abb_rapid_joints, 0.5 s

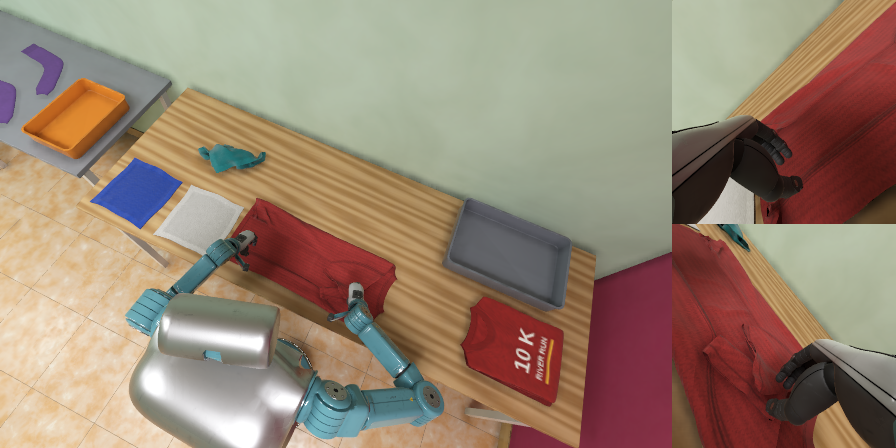R joints 43 57 -67 129 22 -65 57, 415 -189 62, 4 0 -100, 96 29 3, 26, tips 15 26 124, 21 68 125, 4 68 125. L joints 2 23 -10 131 8 -86 26, 411 247 63, 2 0 -100, -100 -7 -2, 29, tips 15 -25 124, 21 -69 126, 4 -69 125. Torso joints 322. Base. Camera 77 -178 1296, 43 13 -90, 44 -90 8
T_ROB_R: MoveAbsJ [42.8,56.8,-66.7,129.0,21.9,-65.4,57.0], vmax, fine, tool0;
T_ROB_R: g_MoveTo 26.4;
T_ROB_R: Set_thumb [15.2,26.3,124.1];
T_ROB_R: Set_index [21.1,67.8,125.4];
T_ROB_R: Set_middle [4.1,67.7,124.8];
T_ROB_L: MoveAbsJ [2.3,23.4,-10.0,131.1,7.8,-85.9,25.6], vmax, fine, tool0;
T_ROB_L: g_MoveTo 29.0;
T_ROB_L: Set_thumb [15.0,-24.7,124.4];
T_ROB_L: Set_index [21.2,-68.6,125.6];
T_ROB_L: Set_middle [3.6,-68.8,125.4];
Set_torso [321.9];
Set_base [0.0,0.0,0.0];

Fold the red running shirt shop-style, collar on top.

T_ROB_R: MoveAbsJ [39.6,54.3,-65.4,130.6,13.2,-77.2,71.6], vmax, fine, tool0;
T_ROB_R: g_MoveTo 26.7;
T_ROB_R: Set_thumb [15.3,26.0,124.2];
T_ROB_R: Set_index [21.0,68.1,124.8];
T_ROB_L: MoveAbsJ [2.1,23.0,-10.5,130.1,8.0,-85.8,25.4], vmax, fine, tool0;
T_ROB_L: g_MoveTo 29.3;
T_ROB_L: Set_thumb [14.9,-24.4,124.7];
T_ROB_L: Set_index [21.1,-68.7,125.6];
T_ROB_L: Set_middle [3.7,-68.9,125.4];
Set_base [0.0,0.2,0.0];
